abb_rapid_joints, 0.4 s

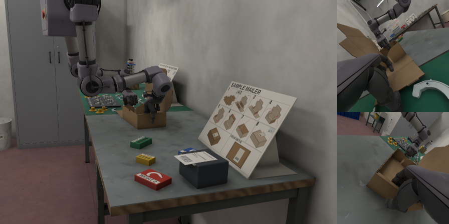R joints -1 -9 104 29 -99 -85, 370 -117 48, 3 2 -100, 0 100 2, 32, tips 15 23 124, 23 70 125, 5 70 125, -11 39 65, -27 37 59. L joints 7 21 77 79 -92 -97, 389 245 16, -1 -36 -93, 1 93 -36, 36, tips 15 -11 111, 24 -79 113, 5 -43 74, -11 -40 66, -27 -37 60. Torso joints 581. Base. Camera -215 -1432 420, 45 86 -23, 89 -46 3
T_ROB_R: MoveAbsJ [-1.2,-8.9,103.7,29.4,-99.5,-85.0], vmax, fine, tool0;
T_ROB_R: g_MoveTo 31.9;
T_ROB_R: Set_thumb [15.2,23.3,124.0];
T_ROB_R: Set_index [22.6,70.2,125.1];
T_ROB_R: Set_middle [5.0,70.1,125.4];
T_ROB_R: Set_ring [-11.3,39.5,65.3];
T_ROB_R: Set_little [-27.0,37.5,59.0];
T_ROB_L: MoveAbsJ [7.1,20.6,76.9,78.5,-91.9,-96.9], vmax, fine, tool0;
T_ROB_L: g_MoveTo 35.6;
T_ROB_L: Set_thumb [14.8,-10.6,111.4];
T_ROB_L: Set_index [23.8,-79.2,112.6];
T_ROB_L: Set_middle [5.0,-43.3,74.1];
T_ROB_L: Set_ring [-11.3,-40.2,66.1];
T_ROB_L: Set_little [-27.0,-37.5,59.6];
Set_torso [581.2];
Set_base [0.0,0.0,0.0];

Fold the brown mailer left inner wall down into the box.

T_ROB_R: MoveAbsJ [-1.0,-8.9,101.6,29.1,-99.3,-84.9], vmax, fine, tool0;
T_ROB_R: Set_thumb [15.3,23.4,124.1];
T_ROB_R: Set_index [22.7,70.3,125.1];
T_ROB_R: Set_middle [5.0,70.2,125.4];
T_ROB_R: Set_ring [-11.2,41.1,72.8];
T_ROB_R: Set_little [-27.3,37.2,58.6];
T_ROB_L: MoveAbsJ [6.7,22.9,77.5,88.4,-93.1,-96.4], vmax, fine, tool0;
T_ROB_L: g_MoveTo 32.0;
T_ROB_L: Set_thumb [15.3,-14.7,111.8];
T_ROB_L: Set_index [24.0,-79.3,112.6];
T_ROB_L: Set_middle [5.0,-43.3,74.2];
T_ROB_L: Set_ring [-11.4,-40.2,66.2];
T_ROB_L: Set_little [-27.1,-37.6,59.9];
